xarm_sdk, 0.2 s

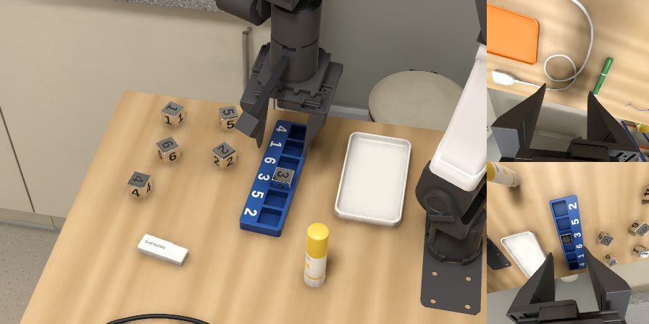R 286 -352 85, 1 -2 -100, 100 -9 1, 56. L 398 291 113, 7 -4 -100, -7 100 -4, 75. Camera 179 345 823, 15 -66 -74, -98 -20 -2
right.set_servo_cartesian([285.8, -351.8, 85.1, 179.4, 0.9, 84.9])
right.set_gripper_position(629)
left.set_servo_cartesian([398.0, 290.9, 113.3, -177.7, 3.6, -175.9])
left.set_gripper_position(850)

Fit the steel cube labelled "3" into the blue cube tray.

right.set_servo_cartesian([289.3, -353.3, 111.9, 178.7, 1.1, 84.9])
right.set_gripper_position(847)
left.set_servo_cartesian([397.9, 290.8, 113.3, -177.7, 3.6, -175.9])
